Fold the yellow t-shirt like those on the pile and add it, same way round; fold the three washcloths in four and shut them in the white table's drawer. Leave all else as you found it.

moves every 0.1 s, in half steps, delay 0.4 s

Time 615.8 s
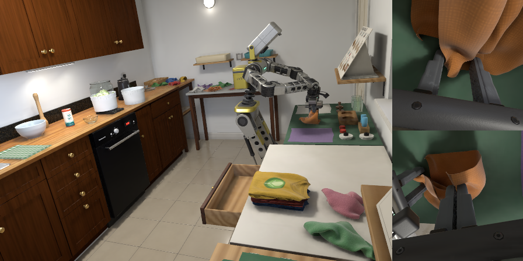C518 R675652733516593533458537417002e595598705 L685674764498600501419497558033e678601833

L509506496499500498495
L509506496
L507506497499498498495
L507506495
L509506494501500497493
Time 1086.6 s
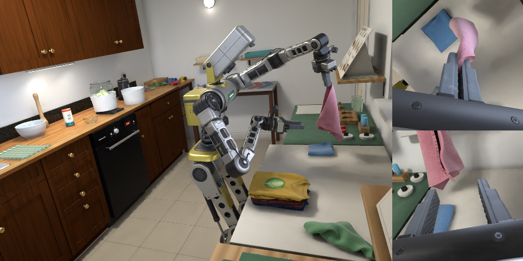C518 R609623592598517497497500400050e522639535 L643580600524596517528510405002e598547652

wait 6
R503488497500496500500
R508478493499492498500e511480477
R511470490499490498500e513472470
R516464490499486498500
R519456489501484497500
R525452487502482499500
R531448485499480498500
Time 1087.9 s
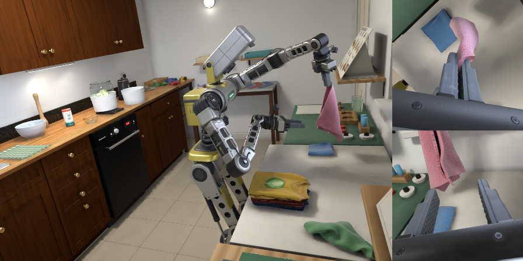C518 R610620591599517500500500400050e523637532 L643580600524596517528510405002e598547652

R535446485499478498500
R538446488501478497500
R540446492501480496491
R542452498501484496500e527450480
R542460504501486497500
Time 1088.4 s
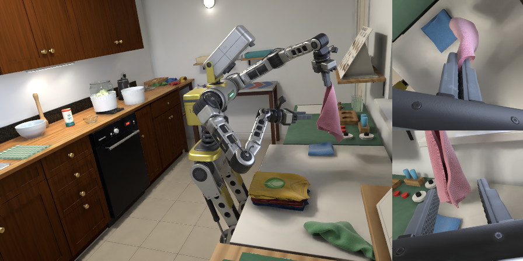C518 R615610588598515513513500401050e527627523 L643580600524596517528510405002e598547652

R539466509501488497500
R534472511501490497500
R529480509502492499500
R522486507502494499500
R512492504
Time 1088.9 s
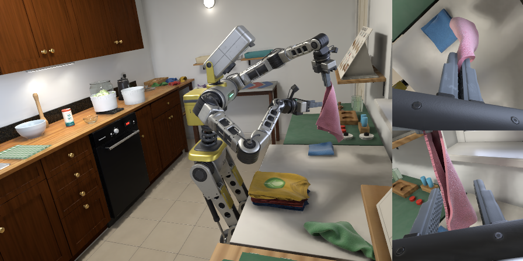C518 R628595586594512531532500405041e533614516 L643580600524596517528510405002e598547652

hold
hold
hold
R507502502
R511502502
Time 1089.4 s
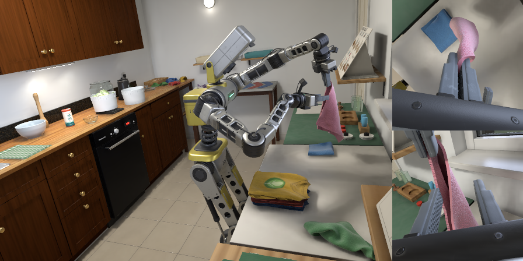C518 R635590588592510538538500407041e538609517 L643580600524596517528510405002e598547652

R514502503
R514502503498498501500
R514502503
R514500503
R515502505
R515502505
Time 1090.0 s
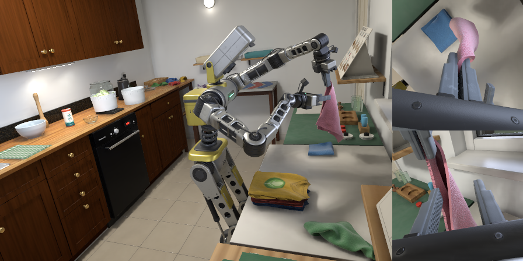C518 R637590588592510538538500407041e540609518 L643580600524596517528510405002e598547652

R517502507
R520502508
R520504510
R519504510
R515504507
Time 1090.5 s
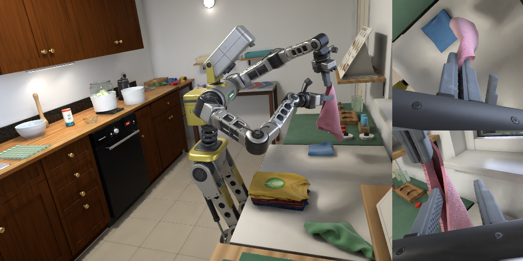C518 R641590590592511538539500408041e542608520 L643580600524596517528510405002e598547652

R510504505
R504508501500502500500
R500512500500504500500
R498518501
R498522501500502500500
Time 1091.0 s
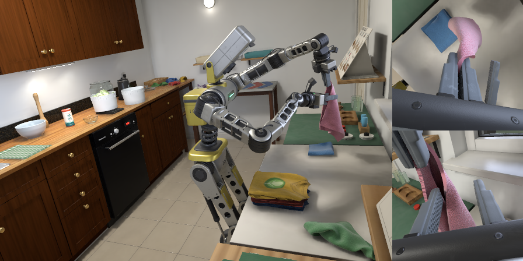C518 R646591592592511538539500408041e546608523 L643580600524596517528510405002e598547652

R496526501500504500500
R497528503
R497530503500504500500
R496530501
R494528502500504500500
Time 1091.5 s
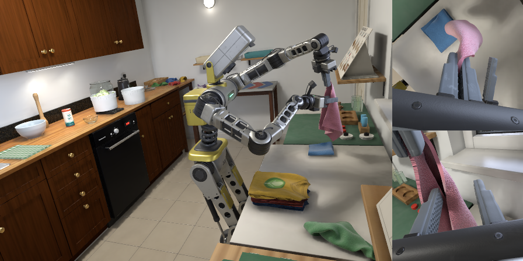C518 R646595592592511536537500407041e545611525 L643580600524596517528510405002e598547652

R494524500499506498500
R492524501500506500500
R492524503502506499500e489520510
R492524503502506499500e489520510
R492524501500506500500
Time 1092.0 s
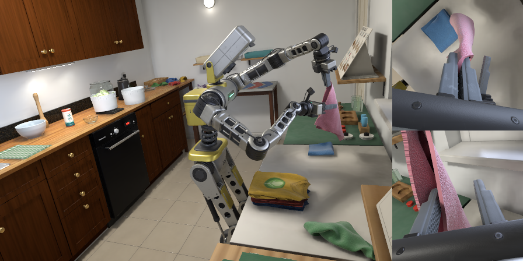C518 R645603593594511533533499406041e543618527 L643580600524596517528510405002e598547652

R491524499498506501500
R490522502500506500500
R490520502500506500500
R490520502500506500500
R492520501500506500500
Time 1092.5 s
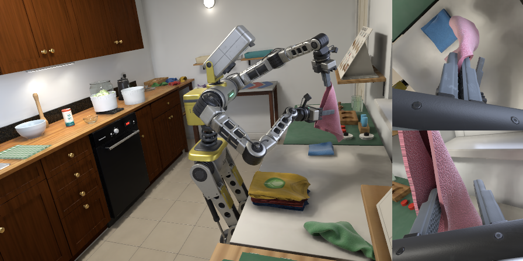C518 R643610593596510528528500404041e540624530 L643580600524596517528510405002e598547652

R493520498500506500500
R493518498500506500500
R491518499500506500500
R491516499500504500500
R491516499500504500500
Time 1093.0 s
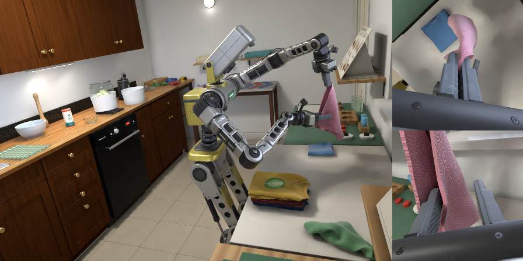C518 R640615593597510522523500403041e536630534 L643580600524596517528510405002e598547652

R493516498500504500500
R493516498500504500500
R493514498500504500500
R493512498500504500500
R493512498500504500500
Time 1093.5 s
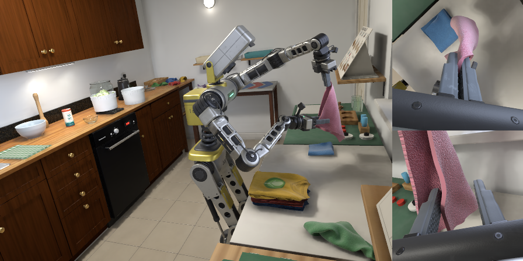C518 R638620593598510518518499402041e533634537 L643580600524596517528510405002e598547652

R493512498500504500500
R493512498500504500500
R493510498500504500500
R495508498
hold
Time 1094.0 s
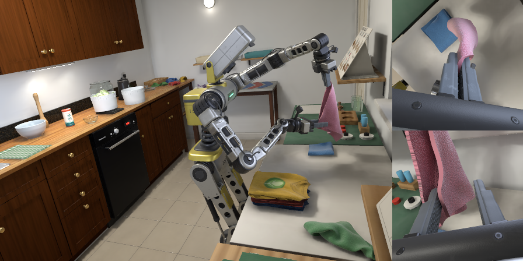C518 R636624592598511514514499401041e530638539 L643580600524596517528510405002e598547652

hold
hold
hold
hold
hold
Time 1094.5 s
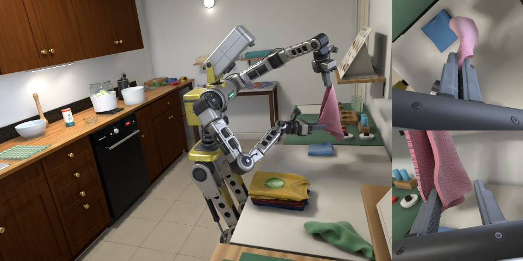C518 R635626592599511512512500401041e527639540 L643580600524596517528510405002e598547652

hold
hold
hold
hold
R501502504500500500488
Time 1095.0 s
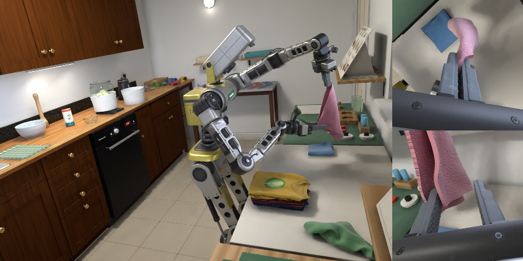C518 R635626592599511512512499401041e528639540 L643580600524596517528510405002e598547652

R501502508500500500475
R500504513
R500504513500500500484
R500502513
R498502513
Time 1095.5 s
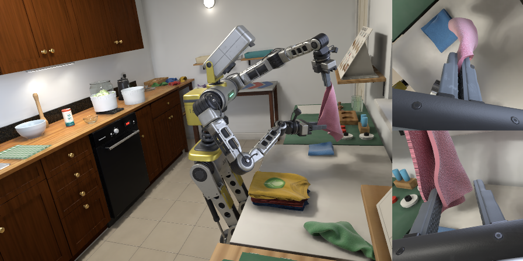C518 R635626592599511511512499401041e528639540 L643580600524596517528510405002e598547652

hold
R499500503
hold
hold
hold
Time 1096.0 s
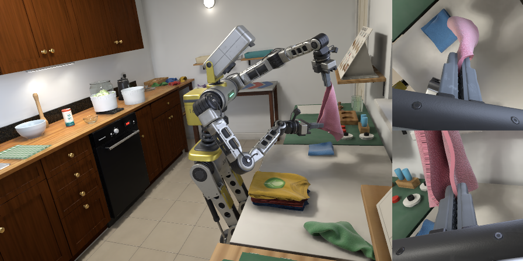C518 R635627596599510512512500401003e528640543 L643580600524596517528510405002e598547652

hold
hold
hold
R497498497501498502500 L499500503500502500500
R494496496499496503500 L500500506499508498500
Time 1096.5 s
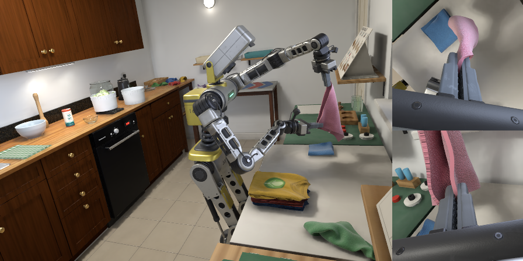C518 R635627596599511512512500401003e528641544 L643580600524596517528510405002e598547652

R492494495499494503500 L501498508499510498500
R492494495499494504500 L499500509498510501500
R494494494498494505500e508480469 L498500507498512501500
R492494496498492505500 L500500506500512500500
R492492495499492504500 L501500508499512498500
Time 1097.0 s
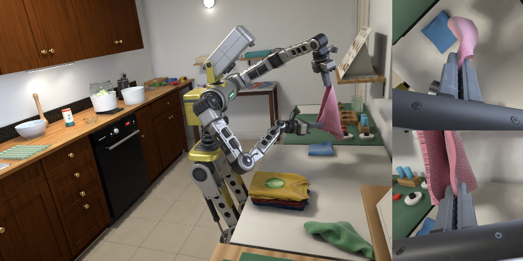C518 R634626595598512514514499401003e528640542 L643580600525595516524510404002e599547654

R491492493499492504500 L499500509497514499500
R492492495498492507500 L499500509498514501500
R492492495498490507500 L499502509498516501500e502494523
R491490493498490505500 L500502511500518500500
R489490493498490507500 L498500513500518500500
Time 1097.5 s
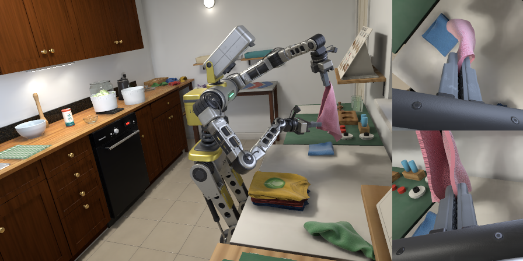C518 R632625594597516519519499402003e529635535 L643580602527595514515510402002e600547659

R490490495498488507500 L498502511498518501500
R492490495498488507500 L498504513497520499500
R490490495496488508500 L498502513499522498500
R490488495497486510500 L499502515500522500500
R490488495497486510500 L497502516498524501500
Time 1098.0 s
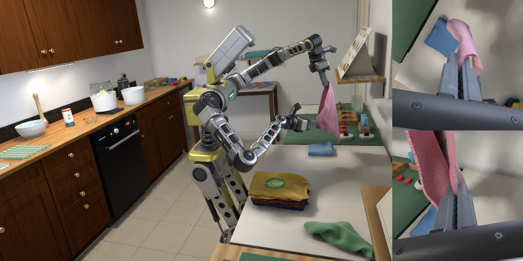C518 R629622592593523527528499404003e530629527 L643580606529596508498509400002e601546666

R490488497495486510500 L497504516498524501500
R491488499493486511500 L498504518498526501500
R490486497493488511500 L498504518500526500500
R489486498493488511500 L496504518499528498500
R489484498491486512500 L496504518497528499500
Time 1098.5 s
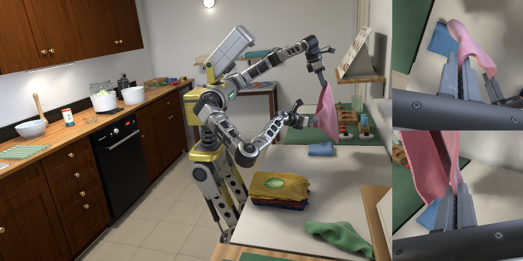C518 R626619591587531537539499408003e531620518 L642581610530595500477507403002e603548674

R489484500491484512500 L497506520498530501500
R491484499491486512500 L497506520498530501500
R491484499492486513500 L495506521498530501500e495508538
R491484499490484514500 L495508521498530501500
R492484501490484512500 L495508521498532501500
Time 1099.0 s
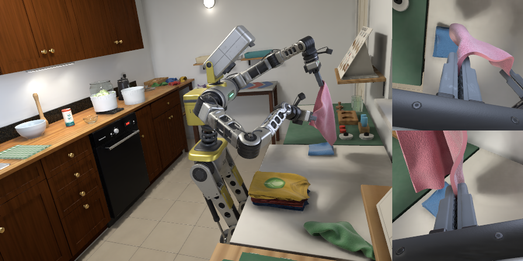C518 R623615590579542545551498414003e533608513 L641582615530595491454506412002e603551684

R494486500490486512500 L495508521498532501500
R492486501492484513500 L495510521498532501500
R492484501492484513500 L495510521498532501500
R492484503490484512500 L495508521497532499500
R492486503490486512500 L495510521498532501500
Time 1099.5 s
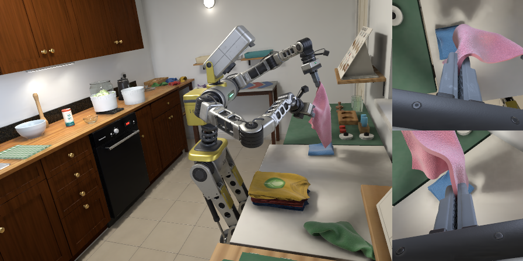C518 R621611590566555551562497421003e536596510 L640584620525595482430505429002e602554694

R494488502490486512500 L494510519498530501500
R494488502489486510500 L494510519500530500500
R494490502486486509500 L494510519500530500500
R495490504486488507500 L495510517499528503500
R495490504488488507500 L495512517499528503500e495506515
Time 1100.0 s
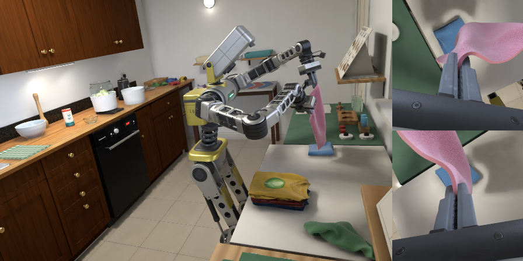C518 R619607590552567553572499431003e540589511 L639587626518595473412504452002e601559702

R495492504488488507500 L495512517500528500500
R496492501488488507500 L495510517500526500500
R497492503488490509500 L495510515501524502500
R497492503490490508500 L497510514499524503500
R497492503489490506500 L496512512499522503500
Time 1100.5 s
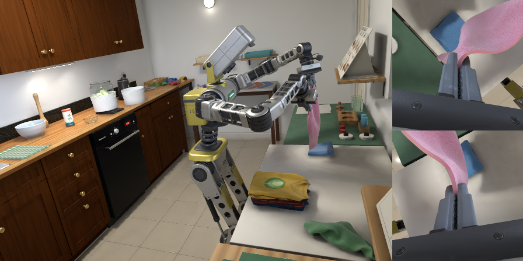C518 R618604591540577550580498440003e546583515 L638590631510595469403502477002e600563707

R497492503489490506500 L496510512500520500500
R497494503491490505500 L496508512500520500500
R497494503491492505500 L495510510500520500500
R499494503491492505500 L497510510500520500500
R499494503493492505500 L497508510501518502500
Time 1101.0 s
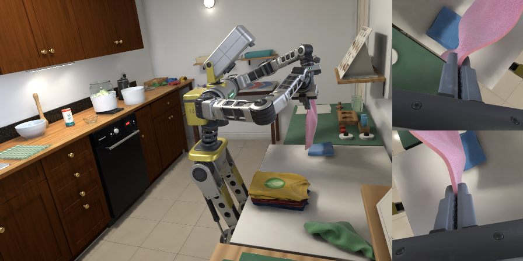C518 R617602592530584545586497448003e550579519 L636593635501594467400501499002e599566710

R499496503493494505500 L497508510499516503500
R499498503493494505500 L496508508498514501500
R499496503492494503500 L496508508500514500500
R499496503494494502500 L496506508500514500500
R499496503495494504500 L498506507500512500500
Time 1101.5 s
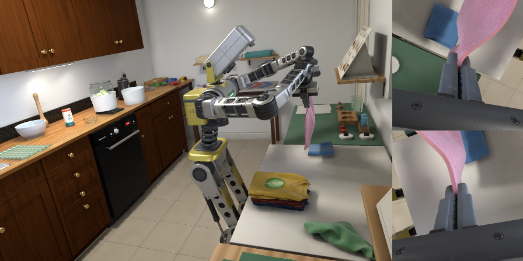C518 R616600593522589540589498455003e554575523 L636595638495594467401501517002e599568711

R499498503495494504500 L498506507500512500500
R499498503495494504500 L498506505501512502500
R499498503494494502500 L498506505501512502500
R501496502494496502500 L498506505500510500500
L498504505500506500500
